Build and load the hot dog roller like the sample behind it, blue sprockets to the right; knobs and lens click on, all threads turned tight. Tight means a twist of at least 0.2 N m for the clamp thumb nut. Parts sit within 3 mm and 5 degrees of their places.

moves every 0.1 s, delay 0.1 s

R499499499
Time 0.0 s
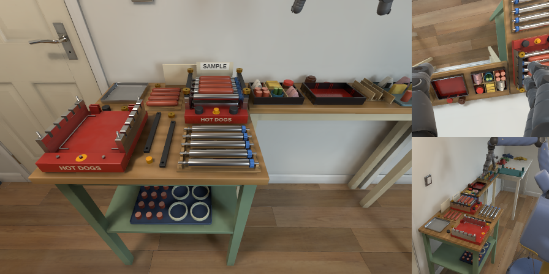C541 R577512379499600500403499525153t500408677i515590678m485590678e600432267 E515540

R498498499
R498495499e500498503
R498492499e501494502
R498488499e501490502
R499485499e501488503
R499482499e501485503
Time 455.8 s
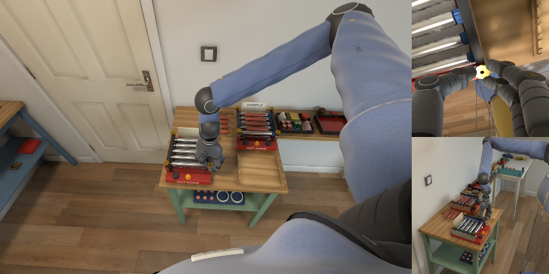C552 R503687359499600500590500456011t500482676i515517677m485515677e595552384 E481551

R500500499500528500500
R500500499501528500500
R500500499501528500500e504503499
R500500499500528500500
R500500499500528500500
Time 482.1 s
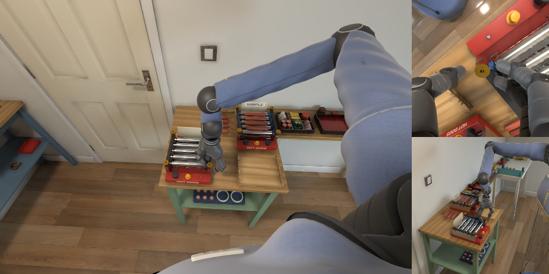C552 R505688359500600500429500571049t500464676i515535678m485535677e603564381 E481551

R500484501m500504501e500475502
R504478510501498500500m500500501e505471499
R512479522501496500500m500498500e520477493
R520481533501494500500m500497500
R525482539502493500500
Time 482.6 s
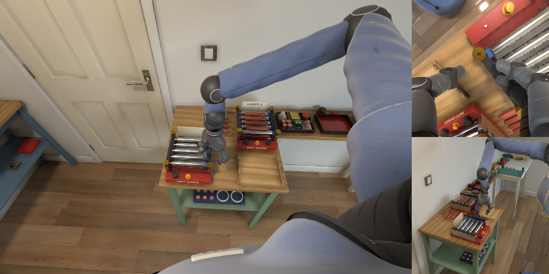C552 R508680364500600501427499569051t500463677i515535678m485538678e606553380 E481551

R525483542502492500500
R525484543502492501500
R524485543503493501500e529490484
R525487542503493500500e524491486
R525487543503492500500e521492487
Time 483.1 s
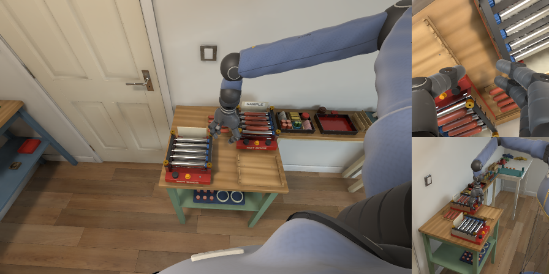C552 R521672387498600504419496558050t500463677i515535678m485536678e622547372 E481551

R525488543502492501500e522495486
R525489544502492501500e521495487
R526490543502492501500
R525490544503492501500
R526492543503492501500
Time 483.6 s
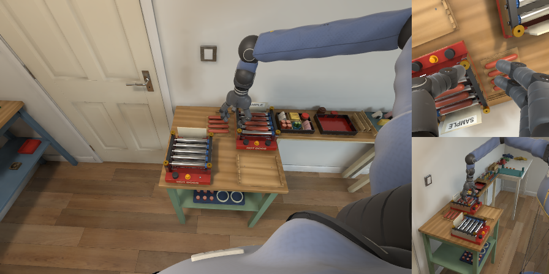C552 R535668411495600507411492545050t500463677i515535678m485536678e631544365 E481551

R525492544503492501500
R525494543502492501500
R526495544502492501500
R525497543503493501500
R525498544503492502500
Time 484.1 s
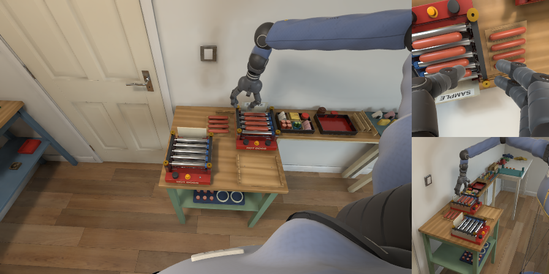C552 R551665437491599509405489529050t500463677i515535678m485536678e636544362 E481551

R525501544503492502500
R526504544502492501500
R525507543502492501500e486504510
R523512542503493502500e484506511
R522518540503493502500
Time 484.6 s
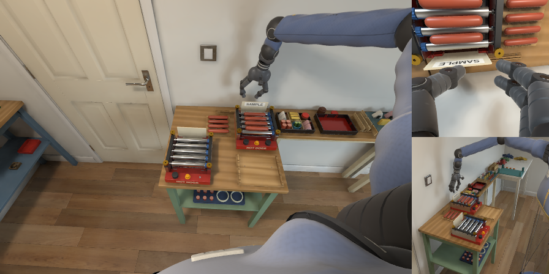C552 R565667461486598510402485514050t500463677i515535678m485536678e632545365 E481551

R519527532502495501500
R513539522502496500500
R507541512502498500500
R502538504
R500529499
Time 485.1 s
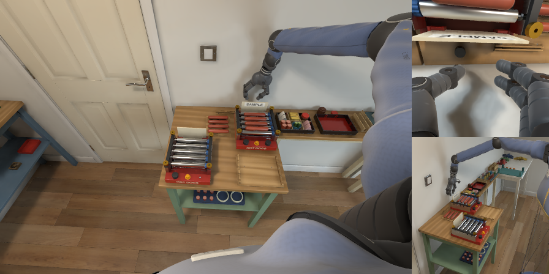C552 R573686475483598511402483506050t500463677i515535678m485536678e623555370 E481551

R498520497
R498511497
Re493504504
hold
hold
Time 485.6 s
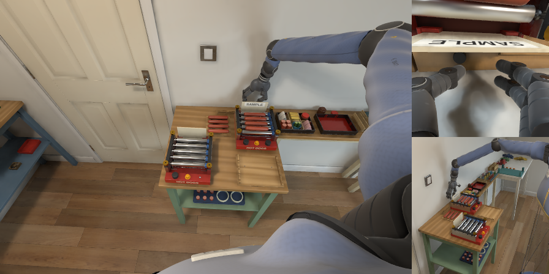C552 R573694475484598512402483506050t500463677i515535678m485536678e621559371 E481551

hold
hold
R500508499499500500500
R500517500498500500500
R499521500497500500500
R500519500497500500500
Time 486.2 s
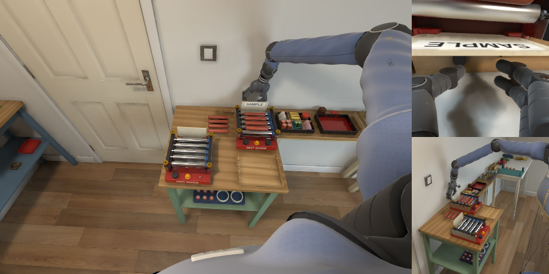C552 R573697475484598510402483506050t500463677i515535678m485536678e618561373 E481551

R500514499
R500509498
R499505498
R499504498
R499503498
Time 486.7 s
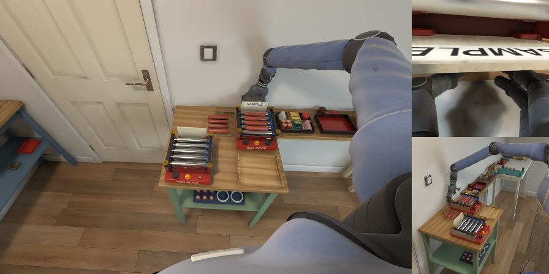C552 R573705475483598507402483507050t500464676i515535678m485536678e614566374 E481551

hold
Rt500499500
R499503498500500501500
R500502498t500498501
R505501498
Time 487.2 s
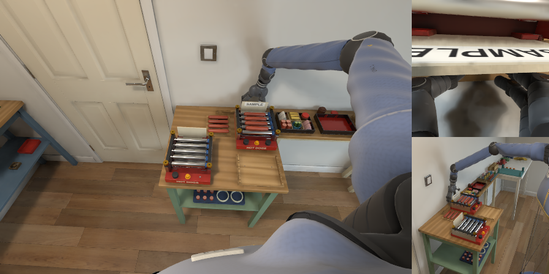C552 R573705476484598507402484507049t500464676i515535678m485536678e613567375 E481551

R510501497
R516501496
R519501495t500495502
R521501495t500494502
R521501495t500493502e503502498
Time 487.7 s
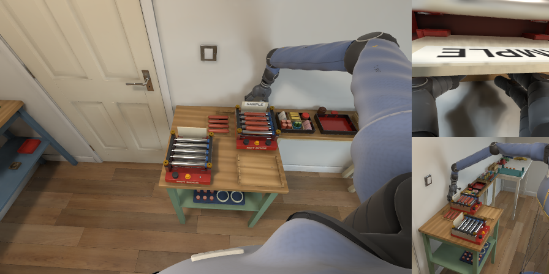C552 R578705475484598507402483507047t500467676i515535678m485536678e616567373 E481551

R521501495t500492502
R520501496t500491502
R518501496
R515501496t500491502
R510502497t500491501
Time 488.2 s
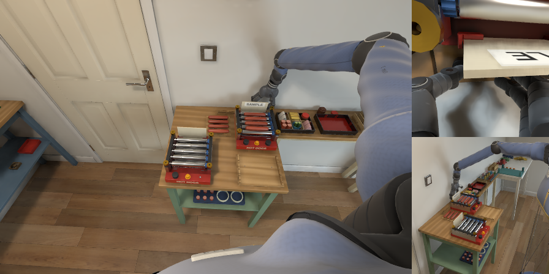C552 R589705474484598507402483507048t500465677i515535678m485536678e620566372 E481551

Rt500491501
R501502497
hold
hold
hold
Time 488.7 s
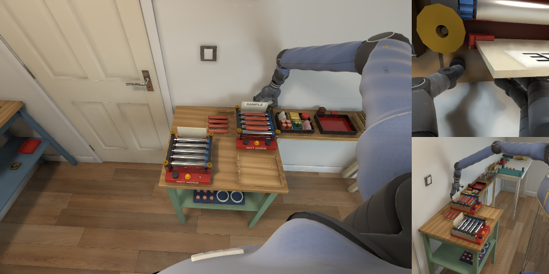C552 R591705474484598507402484507052t500461677i515535678m485536678e621566371 E481551

R501495498500500500500t500505501i500496500m500495500
R503489498499499499500t500510500
R507489498499499496500t500512499i500496500m500495500
R510494497499498494500t500507499i500496500m500495500
R512498497498498492500t500503500i500496500m500495500
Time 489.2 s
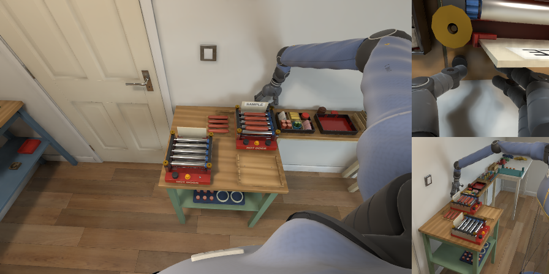C552 R593703473487599506401487506041t500468677i515531678m485532678e621564371 E481551

R513500498498498492500t500503499i500498500m500497499
R510501499498498493500t500510497i500494498m500493498
R507503498499499494500t500502500i500499500m500498500
Rt500505499i500496499m500495499
R501499498t500495502i500501501m500503501
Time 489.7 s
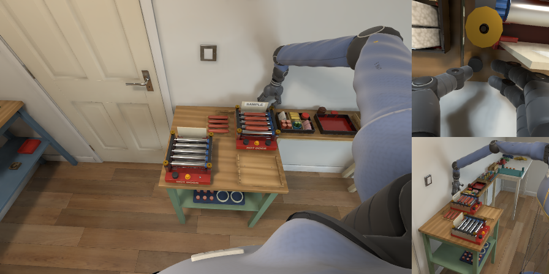C552 R599704473499600503400499503026t500477675i515526677m485524677e615563374 E481551

Ri500501501
hold
R500498498t500496500i500503500m500503500
R503500498t500497500i500502500
R507502497500501500500m500502500
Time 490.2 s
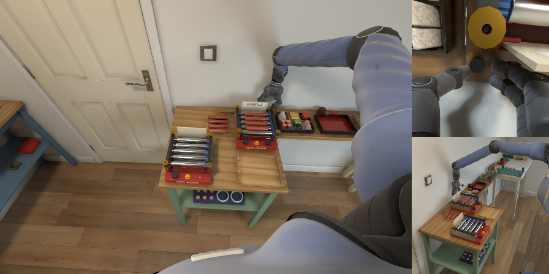C552 R600704473500600503400500503033t500472677i515527678m485527678e615563374 E481551

R505504497
R502506498
R500508498
R499508498
R499507499
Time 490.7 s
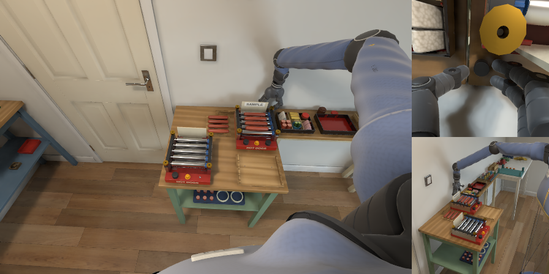C552 R602707473500600503400500504037t500470677i515528678m485529678e615566374 E481551

R499506499
hold
hold
R500498498
hold
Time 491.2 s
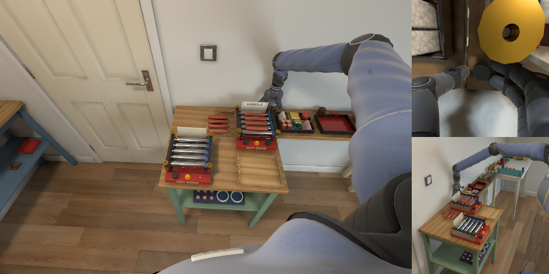C552 R602711473500600503400500504037t500470677i515528678m485529678e614568374 E481551

Rt500504500i500497500m500497500
Rt500505500i500496500m500496500
Rt500505500i500496500
Rt500505500i500496500m500496500
Rt500505500i500496500m500496500
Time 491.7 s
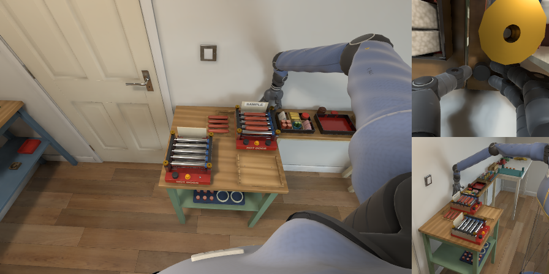C552 R602711473500600503400500504029t500474677i515525678m485526678e614568374 E481551

Rt500505500i500496500m500496500
Rt500505500i500496500m500496500
Rt500499500i500501500m500496500
Rt500502499i500499500m500499500
Rt500507498i500495499m500497499
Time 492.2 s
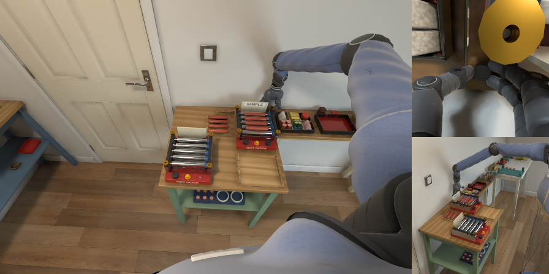C552 R602711473500600503400500504021t500478677i515522678m485522678e614568374 E481551

Rt500512496i500492498m500494498
Rt500509497i500494498m500495498
R499496498t500508497i500493498m500494498
R499488498t500508497m500493498
R500477499e499490501
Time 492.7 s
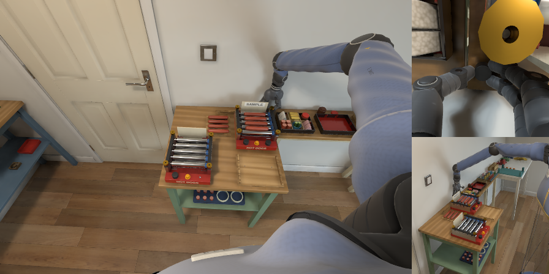C552 R602711472500600503400500504019t500480676i515522678m485521678e614568374 E481551

R499465499i500492498e502482500
R499455499t500509497e504478500
R499449498m500492498
R497446496t500511496i500491497m500492497
R491448489i500490497m500491497
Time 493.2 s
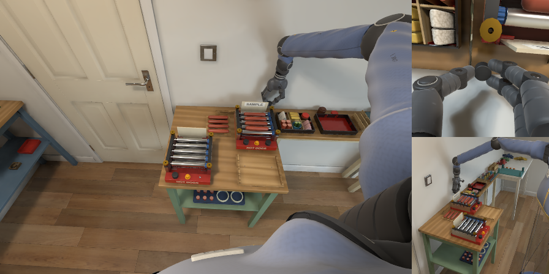C552 R602693472500600504400500504019t500480676i515522678m485521678e620556372 E481551

R484452482499501499500
R477462472e514480491
R470469466499501500500e514484490
R467477462499501500500e512488491
R465483460499501500500
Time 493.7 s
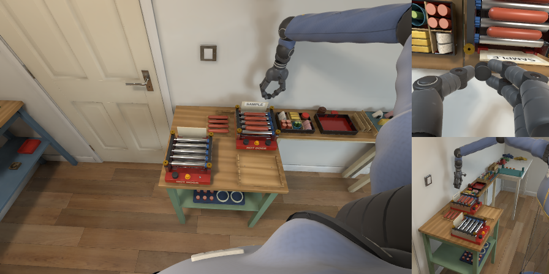C552 R592671462500600504400500505019t500480676i515521678m485521678e631542365 E481551

R464486459499501500500
R464490459498501500500
R464493459498501500500
R464495459499501501500e501499499
R463496458499501501500
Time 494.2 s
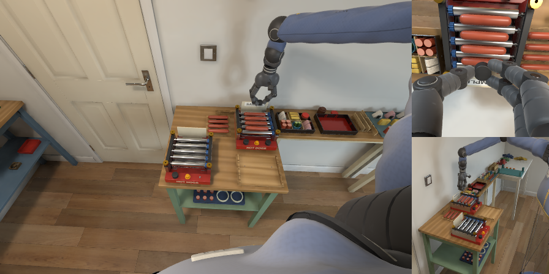C552 R572664440501600503400501507019t500480676i515521678m485521678e637540361 E481551

R463497457
R463499458499501500500
R464500458499502500500e492501506
R463501459e491501507
R463501459499501501500e491502507
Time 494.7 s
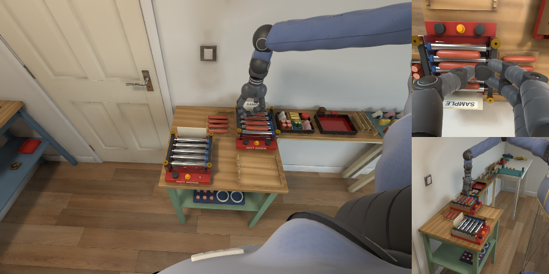C552 R554664420501600503400501510019t500480676i515521678m485521678e636539361 E481551

R464502458499501501500e489504508
R465503458e485504510
R464505459499501500500e483505512
R464505459e481506513
R464505459499501500500e479506514
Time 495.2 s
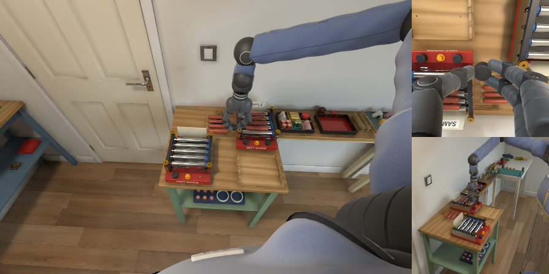C552 R533666397501600502401501512019t500480676i515521678m485521678e629539367 E481551

R464505459499502501500e477506514
R464507459e473506515
R464508459
R464508460499501500500
R465509460
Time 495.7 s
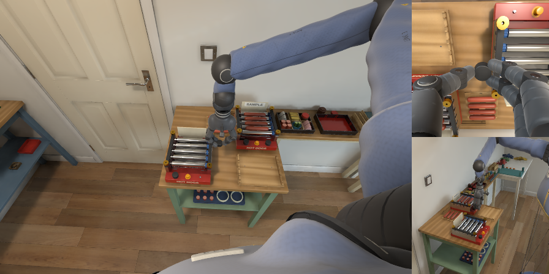C552 R515671376501600501401500514019t500480676i515521678m485521678e614542376 E481551

R465511459499501500500e463511516
R465513459e461515515
R466517462500501501500e459518514
R469521465
R481526478
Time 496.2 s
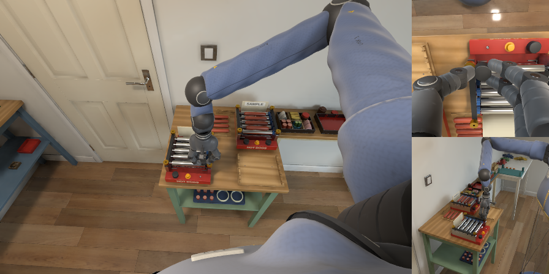C552 R497678356501600500401501516019t500480676i515521678m485521678e591549385 E481551

R493532489
R500526498
R501517499
R499507499e502505499
R498501499e501498500
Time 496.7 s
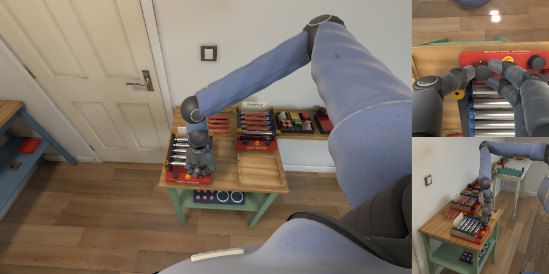C552 R494692351500600500401500516019t500480676i515521678m485521678e584560386 E481551

Re503500499
hold
hold
hold
hold
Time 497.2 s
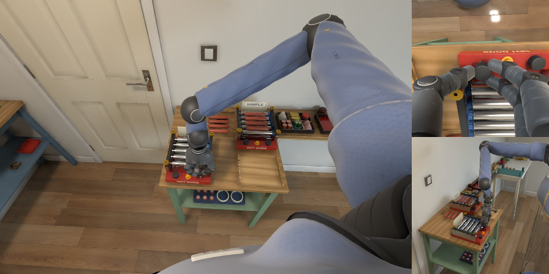C552 R493692352500600500401500516019t500480676i515521678m485521678e583560387 E481551

R500504499500501500500
R501509498
R502512498
R501511499
R500509499
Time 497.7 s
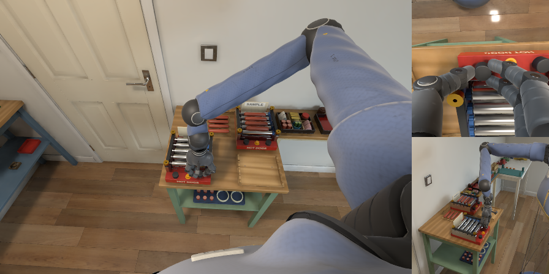C552 R494695352500600500401500517019t500480676i515521678m485521678e584563386 E481551

R499506499
R499504499
R499504498
R500505498
R500505498e501503499
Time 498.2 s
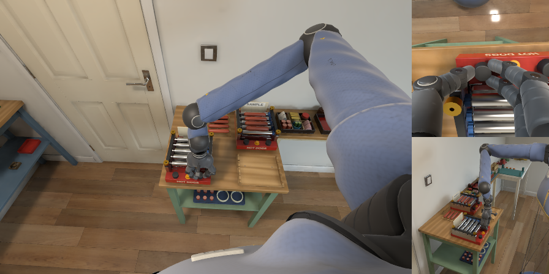C552 R494700352500600500401500517019t500480676i515521678m485521678e584566386 E481551

Re502499500
hold
hold
R499499499t500508497i500493497m500493497
Rt500503499i500497499m500498499
Rt500499500i500501500m500501500
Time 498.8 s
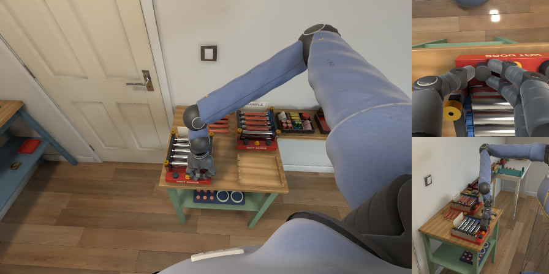C552 R494701352500600500401500517019t500480676i515521678m485521678e583566386 E481551

Rt500498500i500502500m500502500
Rt500497500i500503500m500503500
Rt500496500i500504500m500504500
Rt500494500i500505500m500506500
Ri500503500m500503500
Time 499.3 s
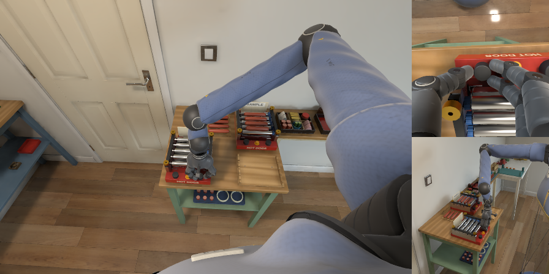C552 R494701352500600500401500517026t500476677i515525678m485524678e583566386 E481551

Ri500501500
hold
R500498499
R500493499
R499488499
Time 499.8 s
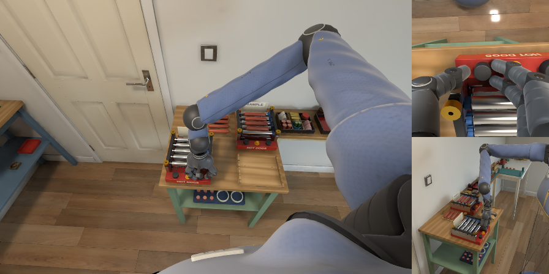C552 R494701352500600500401500517033t500472677i515527678m485527678e583566386 E481551

R495485499
R491486500
R486491501
R484497502
R486502501
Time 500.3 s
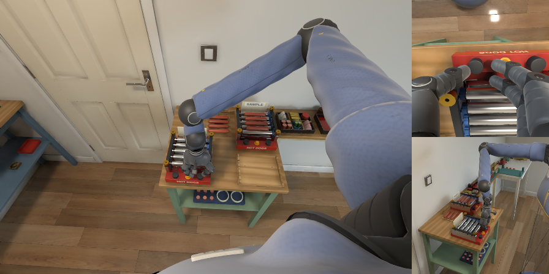C552 R490695353500600500401500517033t500472677i515527678m485527678e581563387 E481551

R490505500
R494506499
R498506499
R499509499
R499512499
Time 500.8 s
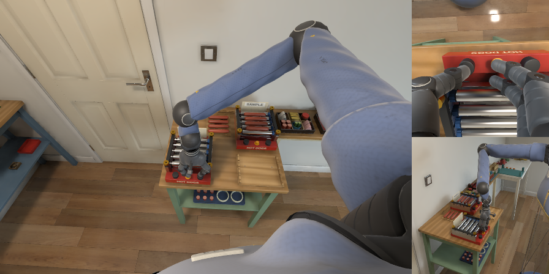C552 R487697353501600500401501517034t500471676i515527678m485527678e576565388 E481551

R499513499
R499514500e507508498
R499515500
R498514499t500500503
R499509499
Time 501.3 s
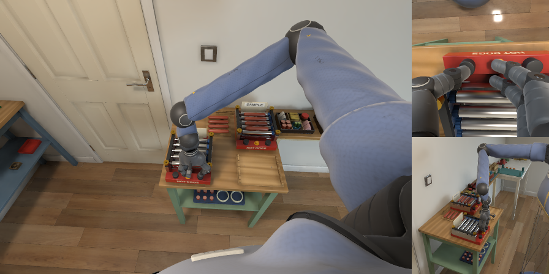C552 R487698354503600499402504517034t500471675i515527678m485527678e573565390 E481551

R499503499
R499498499t500500503
R499495499
R500495499t500501501
hold
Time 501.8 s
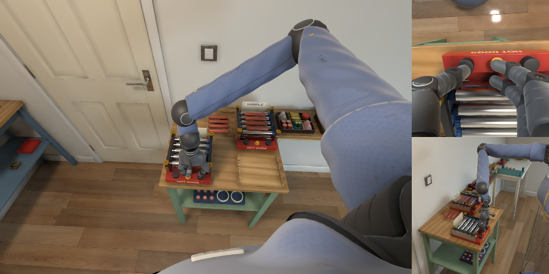C552 R487697353502600499401502517034t500471678i515527678m485527678e575564388 E481551

Rt500500499
Rt500500498
R499497499t500498498i500502500m500502500
R499488499t500489499i500510500m500510500
R500478500t500481500i500518500m500518500
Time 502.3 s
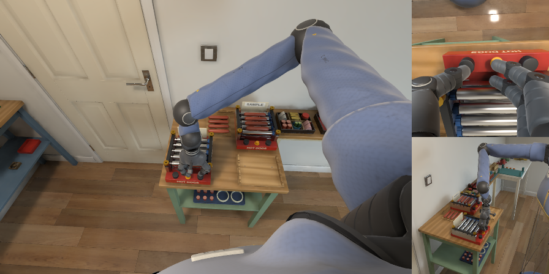C552 R487696353500600500401500517034t500471677i515527678m485527678e577564388 E481551

R501466504t500476500i500524500m500525500e509475500
R504459509t500474500i500527500m500527500e512469498
R508456519500499499500t500473500i500528500m500528500
R512459528t500478500i500523500m500523500
R515465537499498500500i500514499
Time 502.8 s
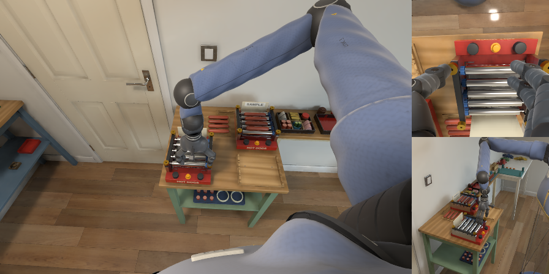C552 R490676360500600500401500516108t500434677i515564679m485564679e582551387 E481551

R518474542e533480490
R519482546500498499500e529485491
R519488548500498499500e524489492
R519494548500498500500
R520500549501498500500
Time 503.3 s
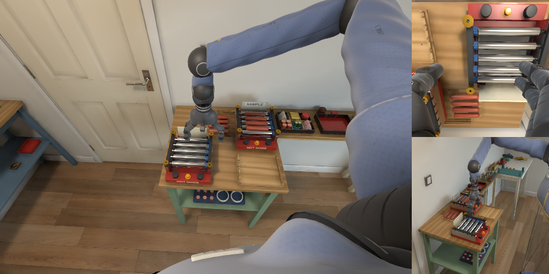C552 R499666384500600499401500512126t500425677i515574678m485574678e597541383 E481551

R521507547501498499500
R520509547501498499500e509504497
R519514546501498500500e505506498
R518519545501498500500e504510499
R518525542501498500500e499515501
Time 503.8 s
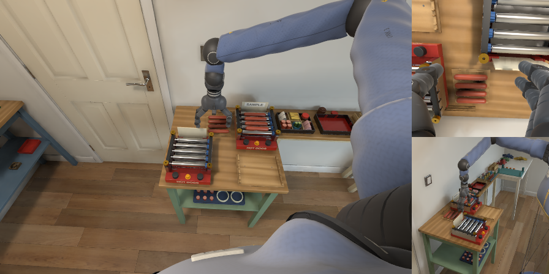C552 R509670407500600499400500508127t500425677i515574678m485574678e604541380 E481551

R516529539501498500500e497518502
R513535534e493519504
R511540527501499500500
R507538519
R504537510
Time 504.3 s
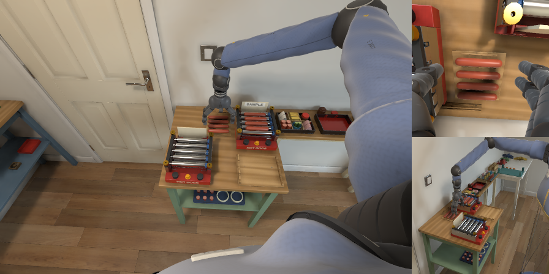C552 R519690429500600498400500505127t500425677i515574678m485574678e601550381 E481551

R501526504502499500500
R499518500
R499508498501500500500
hold
hold
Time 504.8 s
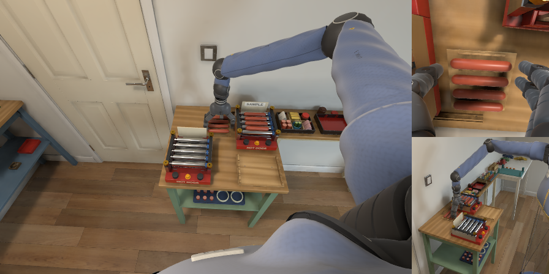C552 R520701431500600499400500504127t500425677i515574678m485574678e598558382 E481551

hold
R500503499
R500508498e496506501
R500509498e494506502
R500508499
R500509499
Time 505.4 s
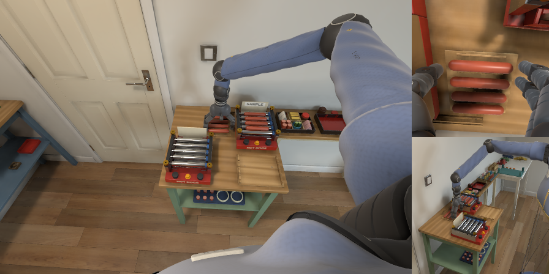C552 R520704431500600500400500505127t500425677i515574678m485574678e597559382 E481551

R500511498
R500510498
R500508499
R499505499
hold
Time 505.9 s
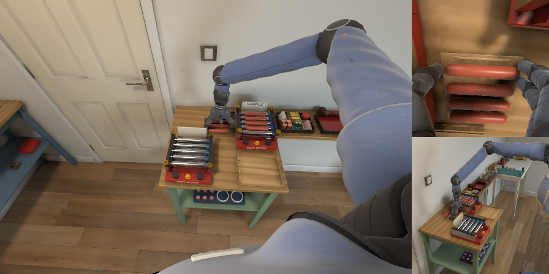C552 R520709431500600500400500505127t500425677i515574678m485574678e596562383 E481551

hold
R500498498
hold
R500498499
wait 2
R500498499
